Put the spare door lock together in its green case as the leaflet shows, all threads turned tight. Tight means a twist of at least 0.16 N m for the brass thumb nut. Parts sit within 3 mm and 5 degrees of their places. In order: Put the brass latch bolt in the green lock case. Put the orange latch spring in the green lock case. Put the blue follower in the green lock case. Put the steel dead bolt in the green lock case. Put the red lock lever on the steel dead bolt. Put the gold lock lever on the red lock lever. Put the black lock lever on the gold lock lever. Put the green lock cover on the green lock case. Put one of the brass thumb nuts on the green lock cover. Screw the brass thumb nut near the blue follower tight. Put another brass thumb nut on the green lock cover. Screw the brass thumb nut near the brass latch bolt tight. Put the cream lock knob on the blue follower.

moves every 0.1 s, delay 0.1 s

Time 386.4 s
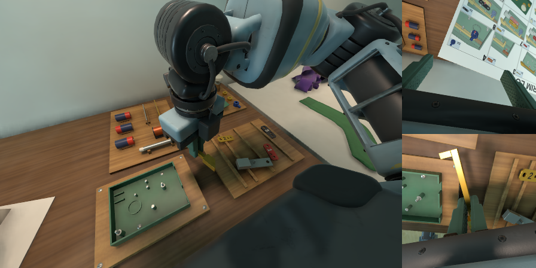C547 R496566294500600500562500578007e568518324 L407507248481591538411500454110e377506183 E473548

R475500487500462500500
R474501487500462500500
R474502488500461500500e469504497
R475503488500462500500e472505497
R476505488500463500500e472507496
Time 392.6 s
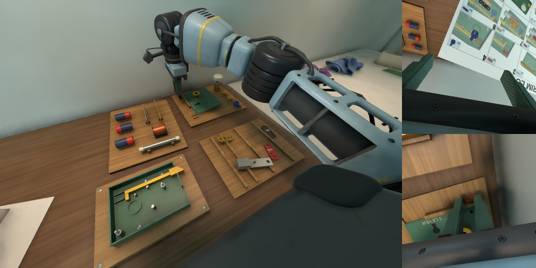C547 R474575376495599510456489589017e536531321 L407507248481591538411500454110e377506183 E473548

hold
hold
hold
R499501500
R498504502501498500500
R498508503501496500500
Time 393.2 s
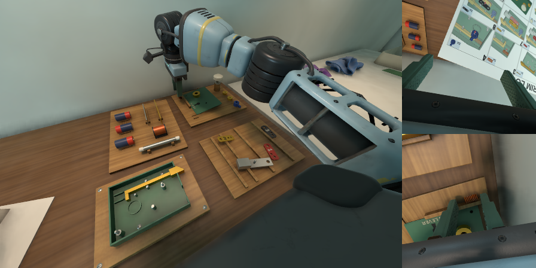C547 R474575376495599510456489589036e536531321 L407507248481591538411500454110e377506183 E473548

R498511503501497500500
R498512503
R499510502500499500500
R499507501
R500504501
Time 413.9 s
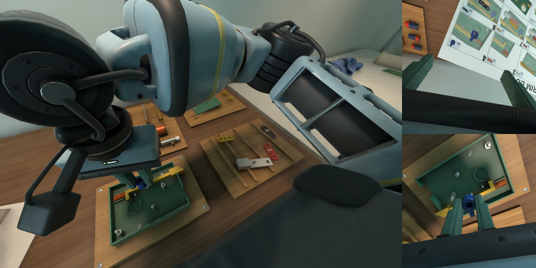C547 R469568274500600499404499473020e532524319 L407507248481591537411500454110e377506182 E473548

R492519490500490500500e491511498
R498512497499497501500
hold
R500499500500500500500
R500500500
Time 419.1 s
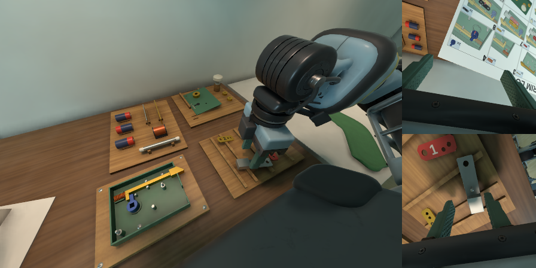C547 R531575297500600498512498401048e604538317 L407508248481591538411500454110e377506182 E473548

R500511500
R500510500
R500508500
R500505500
R500502500
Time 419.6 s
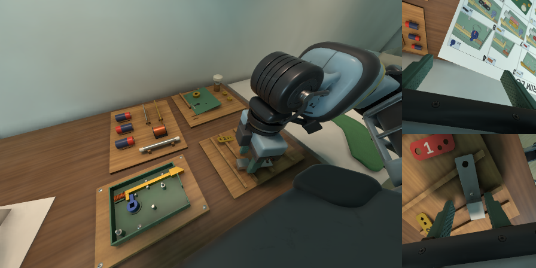C547 R531580297500600498513498401048e604541318 L407508248481591538411500454110e377506182 E473548

hold
hold
R500500500500500499460
R500500500500500499460
R500500500500500500460
R500500500500500501469
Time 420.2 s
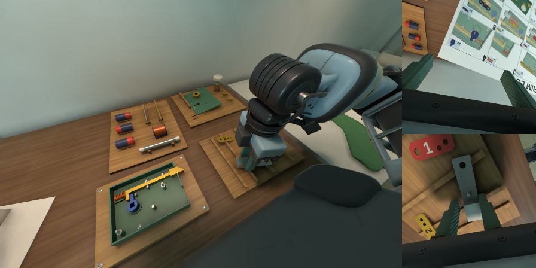C547 R531580297501600498513498401025e603541318 L407508248481591538411500454110e377506182 E473548

hold
hold
R500497500
R499490500500501500500e498492501
R496482498500507500500e494486503
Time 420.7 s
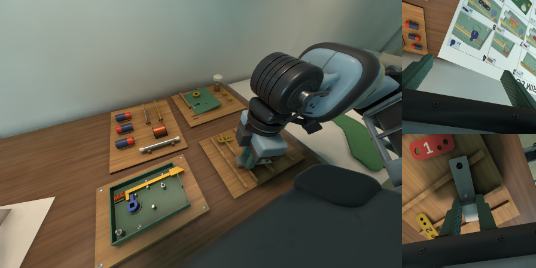C547 R531579297500600498513498401024e603541318 L407508248481591538411500454110e377506182 E473548

R491476495500516500500
R486476493501525500500
R482482491501533499500
R480488489500537499500
R479491489500538500500e475484507 Le500500499
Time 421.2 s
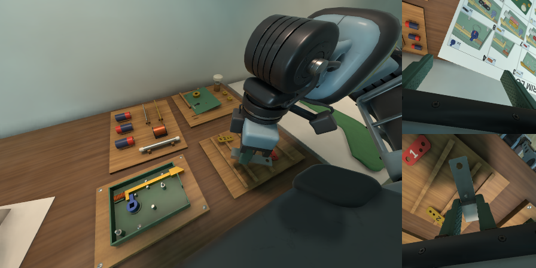C547 R524569293501600499471499404024e595533321 L407508248481591538411500454110e377506182 E473548

R480494489500538501500e477483504
R480496489500539501500e478486504
R479497489500539500500e476486504
R479498490500538500500e475485502
R479499490501538500500e476486502
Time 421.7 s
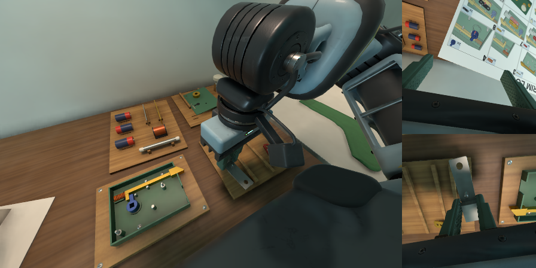C547 R513566287500600499416500446024e581525324 L407508248481591537411500454110e377506182 E473548

R480500489501539501500e477486500
R480500489500539501500e477487499
R479500490500539501500e477486498
R479500489500538501500e477483496
R480501489500538501500
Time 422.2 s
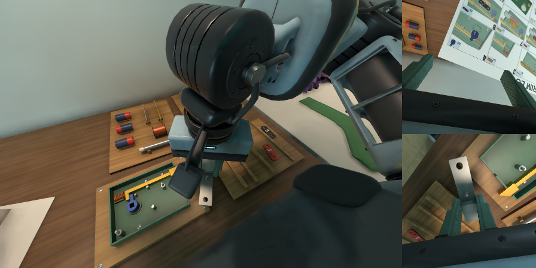C547 R502566281500600500401500514024e568517324 L407508248481591538411500454110e377506182 E473548

R480501489500539501500
R480502490500539500500
R479504490500538501500e477486493
R480506490500536501500e478487492
R485509492500529501500
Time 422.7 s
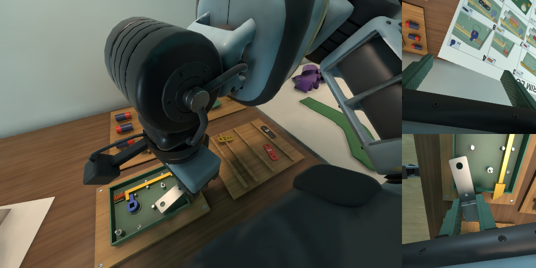C547 R492568276499600500434499575024e556510321 L407508248481591538411500454110e378506182 E473548

R491514495500518500500
R496513498500509500500
R499507499
hold
hold
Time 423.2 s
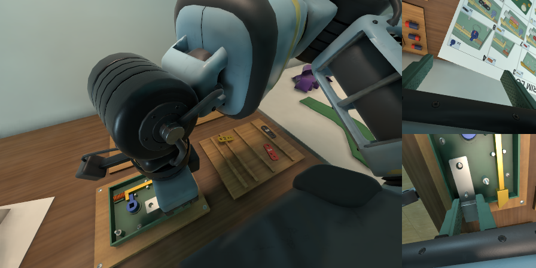C547 R488573274499600500454499589024e550509319 L407507248481591538411500454110e378506182 E473548

hold
R500501500500500501500
R500503500499500502500
R501504500
R501505501
R500505500
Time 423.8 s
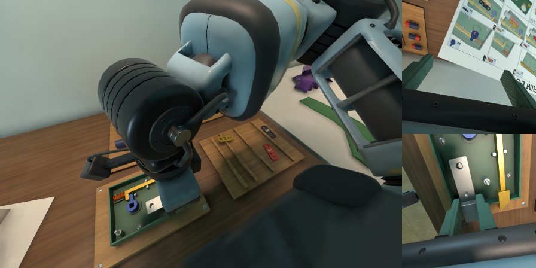C547 R488574274498600499454499589024e551510320 L407507248481591538411500454110e377506182 E473548

R499505500
R500505500
R500505500
R500505500
R500505500
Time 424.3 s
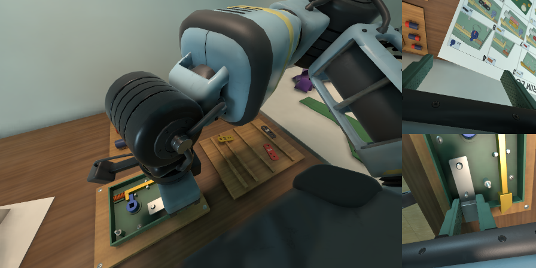C547 R488577274498600499454499589024e550512320 L407507248481591538411500454110e378506182 E473548

R500505500
R500504500
hold
hold
R500500500
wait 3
R500500500500500500510
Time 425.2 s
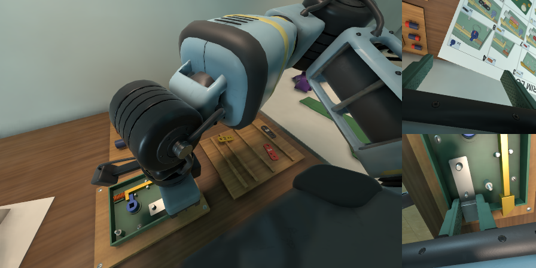C547 R488579274498600499454499589024e550513321 L407507248481591538411500454110e378506182 E473548

R500500500500500500506
hold
hold
R500498500
R500492500
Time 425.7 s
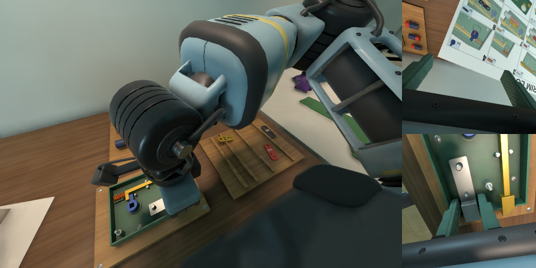C547 R488579274498600499454499589030e550513321 L407507248481591538411500454110e378506182 E473548

R502484501500499501500
R506476503500497501500
R516474507500491500500
R531480515501483499500
R543488522501476499500e552508504
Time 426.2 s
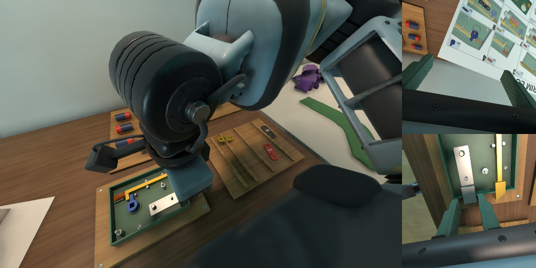C547 R493569276497600500445499584030e556510321 L407507248481591538411500454110e378506182 E473548

R548495525500473499500e560514502
R549498525500472499500
R549500524501471499500
R549500524501472499500
R549500525501472498500e558520482
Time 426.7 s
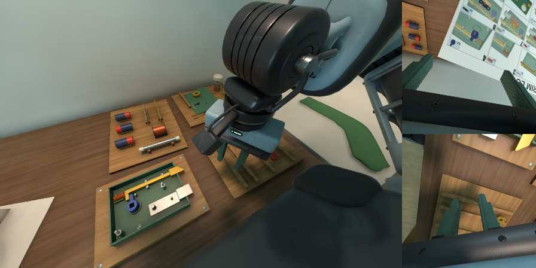C547 R518567289497600499412498547030e587518321 L407507248481591538411500454110e378506182 E473548

R549501525501472498500e557519476
R549503525501472499500e554522471
R547508523500473499500e550522468
R543517521500475498500
R534523517500480498500
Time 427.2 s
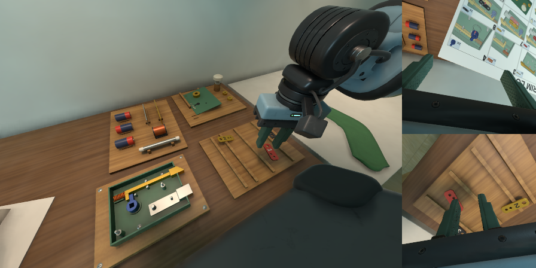C547 R543569302498600499400498499030e617530308 L407507248481591538411500454110e377506182 E473548

R520523511500488499500
R508519505501494500500
R502510501
hold
R500500500
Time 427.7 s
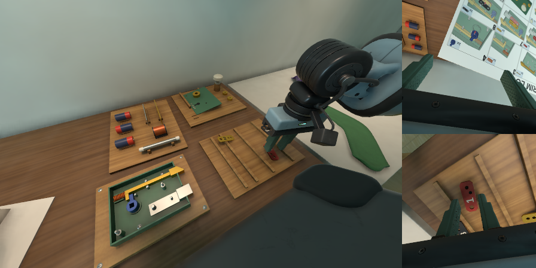C547 R551578306499600500402499482030e627536299 L407507248481591538411500454110e378506182 E473548

hold
R500501501
R499504501
R499507501500500499500
R500509501
R500508500
R500507500
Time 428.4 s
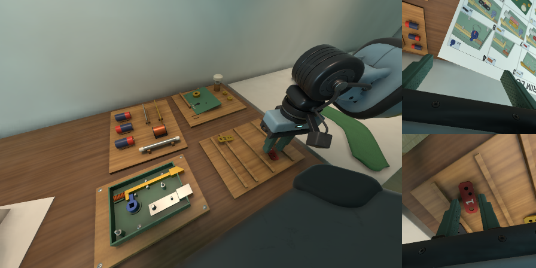C547 R551580307500600500402500482030e627537299 L407507248481591538411500454110e378506182 E473548

R500505500
hold
hold
R500500500500500500470
hold
hold
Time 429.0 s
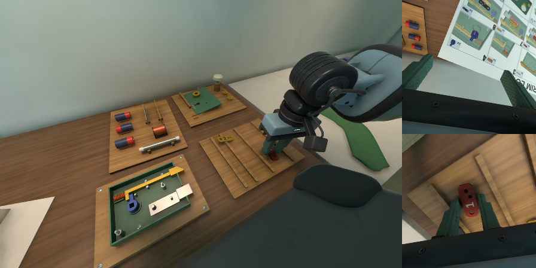C547 R551582307500600500402500482029e627537299 L407507248481591538411500454110e378506182 E473548

hold
hold
R500495500
R499489500
R496480498499497500500
R491473495499493500500
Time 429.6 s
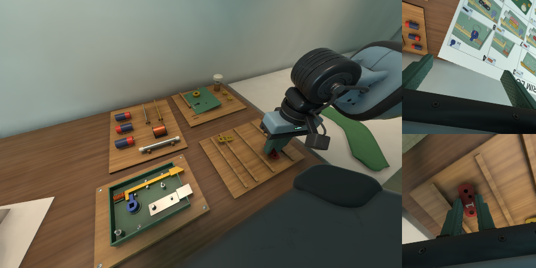C547 R551580307500600500402500482021e627537300 L407507248481591538411500454110e378506182 E473548

R479472490500485500500
R466475483500475500500e464481530
R457484479500468500500e456478533
R454492477499465500500
R453497476499465500500
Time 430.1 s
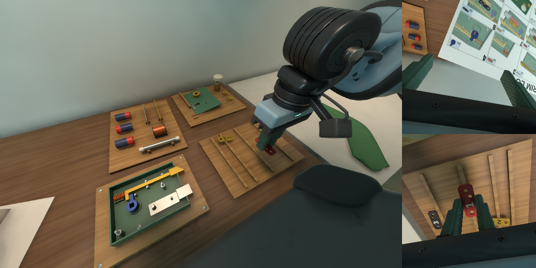C547 R538568300500600500414500450021e612529311 L407507248481591538411500454110e378506182 E473548

R453499476499465501500
R453500476500464501500e440492521
R453500476500464501500e437492515
R452500476500465500500e436494511
R452500476499465500500e436498506
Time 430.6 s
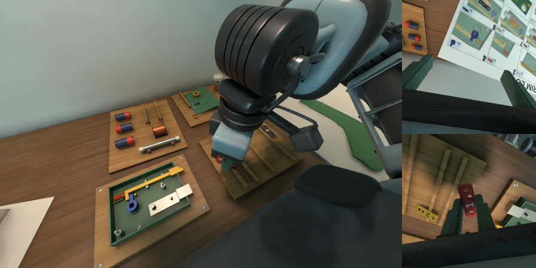C547 R513567287500600499463499407021e579523324 L407507248481591537411500454110e378506182 E473548

R453501476499465501500e440500501
R454502476500465501500
R456506477500466501500
R458510479500468501500
R472515486500478501500
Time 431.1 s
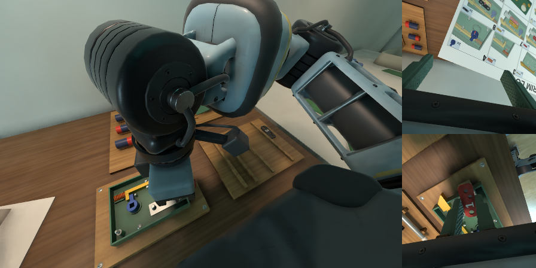C547 R488568274501600499527499404021e546524323 L407508248481591537411500454110e377506182 E473548

R487518494500490501500e486509497
R497513499
hold
hold
R500500500
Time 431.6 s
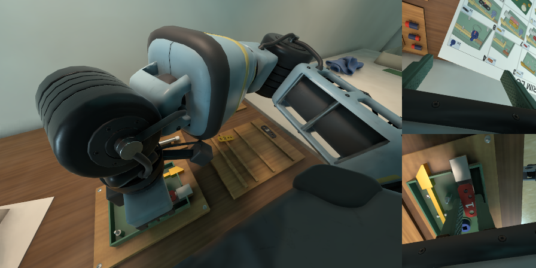C547 R480574269500600499546499411021e537528321 L407507248481591538411500454110e378506182 E473548

hold
R500502501
R500504501501500499500
R500505500
R500505500
R500505500
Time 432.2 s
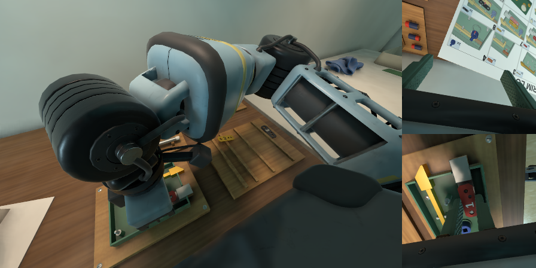C547 R480576269500600500546499411021e537528321 L407507248481591538411500454110e378506182 E473548

R500506500
R500505500
R500505500
hold
hold
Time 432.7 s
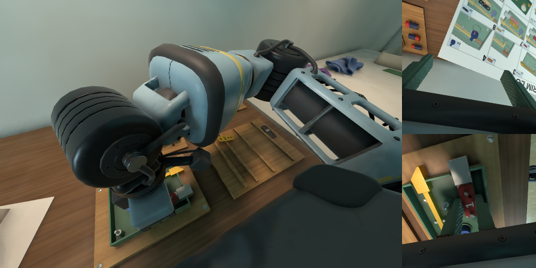C547 R480579270500600500546499411021e537530322 L407507248481591538411500454110e378506182 E473548

R500501500500500500510
R500501500500500500507
hold
hold
R500499500
R500494500
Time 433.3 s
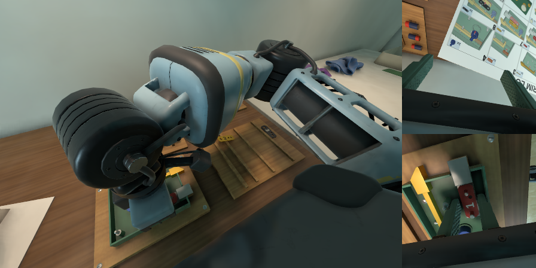C547 R480579270500600500546499411028e537530322 L407507248481591538411500454110e378506182 E473548

R500488500
R502480502500504501500
R505474505499509501500
R510478511499520501500e521483503
R514486516499531502500
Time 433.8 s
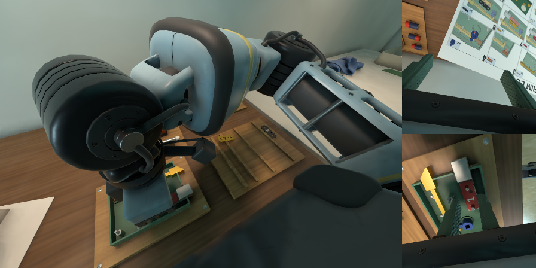C547 R481571271499600499540499408028e539526322 L407507248481591538411500454110e378506182 E473548

R517492519498537502500
R518496520497537502500
R518498521497537502500
R518498520497538502500e535497502
R518499520497538502500e535496500
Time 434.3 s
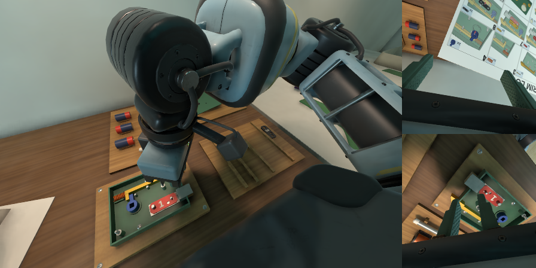C547 R490567281495600497478496403028e556523325 L407507248481591538411500454110e378506182 E473548

R518500520497537501500e534500500
R518500520496537501500e533500498
R517500520495537501500
R517500520495537501500
R518501519495538501500
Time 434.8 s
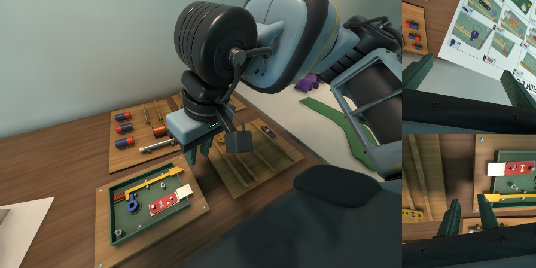C547 R499566291490599495421489440028e575523325 L407507248481591538411500454110e378506182 E473548

R518500519494538500500e532500493
R518500520494537500500
R518500520494537500500
R518500520493537500500
R518501520493537500500
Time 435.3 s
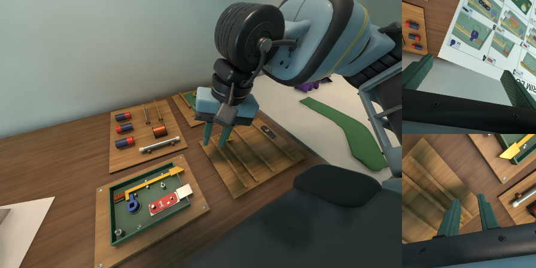C547 R508567302485599493401486506028e591525321 L407508248481591538411500454110e377506182 E473548

R517502520493537500500
R517504519492536499500e524502489
R518506519492536499500
R517510519492535499500
R516515519492534499500
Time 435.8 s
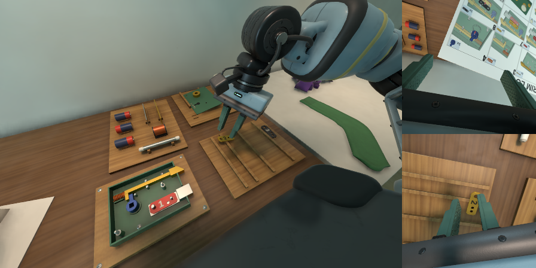C547 R518568313481598490428493569028e604527316 L407507248481591537411500454110e378506182 E473548

R512519514494526499500
R507519508496515499500
R503513503498506500500
R501506501500502500500
R501501500
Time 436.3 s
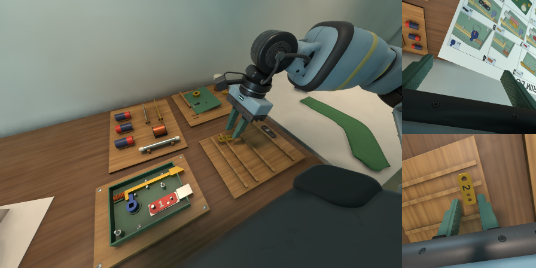C547 R523576319478597488460502592028e611532313 L407507248481591538411500454110e378506182 E473548

hold
R500500500500500500505
R499503500500499501500
R498506499
R497508498500499501500
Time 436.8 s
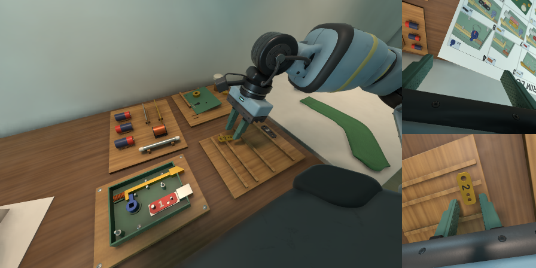C547 R523577319478597489460501592033e611532313 L407507248481591538411500454110e378506182 E473548

R497509498
R498508499
R498506499
R499504500
hold
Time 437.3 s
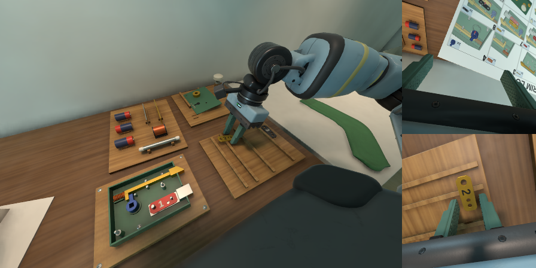C547 R522581318477597489459501591033e611534313 L407507248481591538411500454110e378506182 E473548

R500500500
hold
R500500500500500500467
R500500500
hold
hold
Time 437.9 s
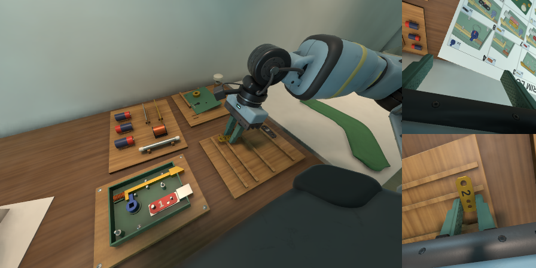C547 R522581318477597489459501591022e611534313 L407507248481591538411500454110e378506182 E473548

R500499500
R500494500
R500487500
R496478496e496489501
R492470490500499499500e490483504
R483470479501499497500
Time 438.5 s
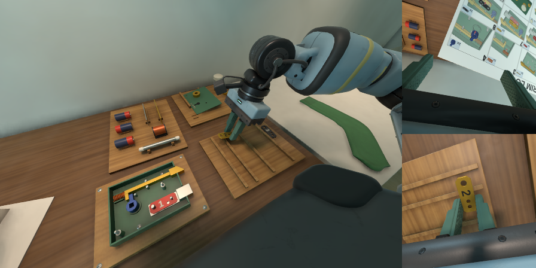C547 R521577318477597489459501591021e610532313 L407507248481591538411500454110e378506182 E473548

R473477468502499495500
R466486461503498494500
R464494458503498494500e448476516
R464498457503499494500e444474512
R465499457503499494500
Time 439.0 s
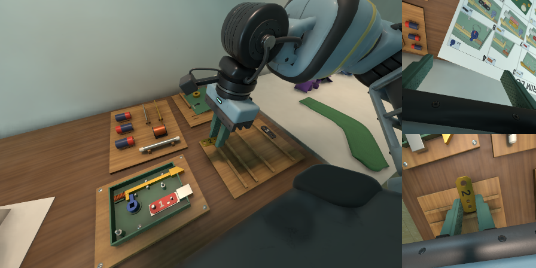C547 R507566301486599492457501590021e590521321 L407508248481591537411500454110e378506182 E473548

R464500458503498494500
R464502458502498495500
R466507459502499495500e436484492
R469512463502499495500e439487487
R478517475502499497500
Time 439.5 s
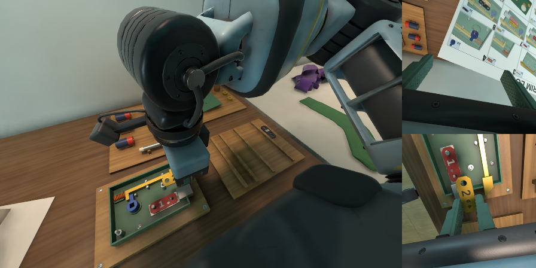C547 R489567278497600497455501589021e556510321 L407507248481591537411500454110e378506182 E473548

R490520488
R498515497
hold
hold
hold
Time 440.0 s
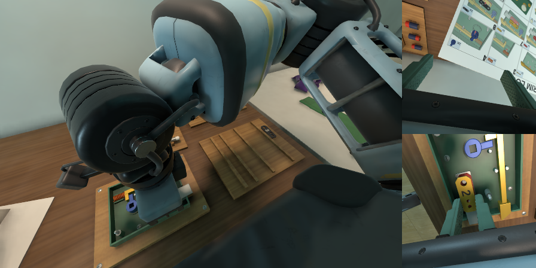C547 R483575271500600499454501589021e544510318 L407507248481591538411500454110e377506182 E473548

R500500500
R500502501499500500500
R500504501499501500500
R500504500
R500504500
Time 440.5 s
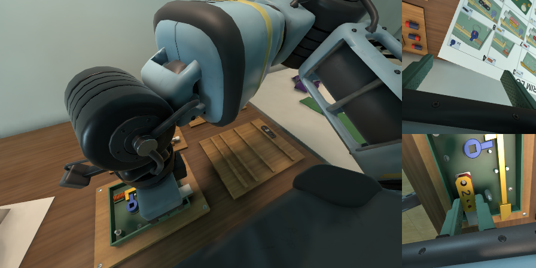C547 R483575271500600498454501589021e544511319 L407507248481591538411500454110e378506182 E473548

R500504500
R500504500
R500504500
R500504500
hold
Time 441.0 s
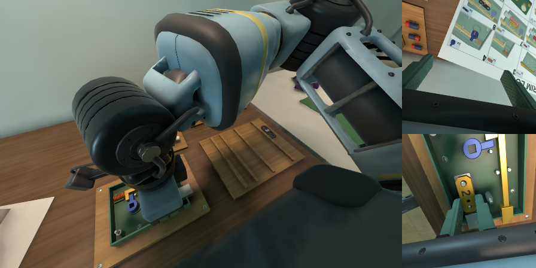C547 R483578271500600498455501589021e543512319 L407507248481591538411500454110e378506182 E473548

hold
R500500500500500500510
R500500500500500500507
hold
hold
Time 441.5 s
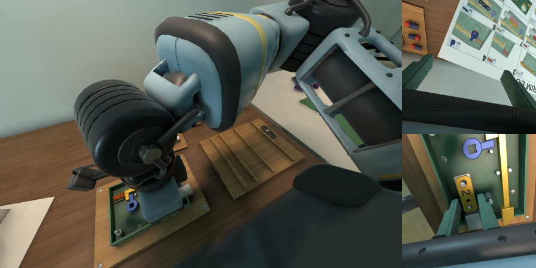C547 R483578271500600499455501589028e543513319 L407507248481591538411500454110e378506182 E473548

hold
R500495500
R500488500
R504480503
R509475507
R521478516
R534486525500501499500e546498506
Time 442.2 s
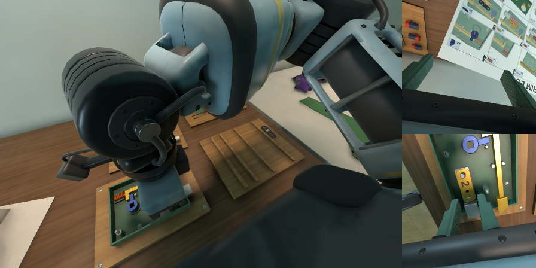C547 R485570273500600499455501589028e547509319 L407507248481591538411500454110e378506182 E473548

R542493531e555504506
R543497532500501500500e557509503
R542499532500501500500e557512500
R542500531500502499500e556515497
R543500531e555515492
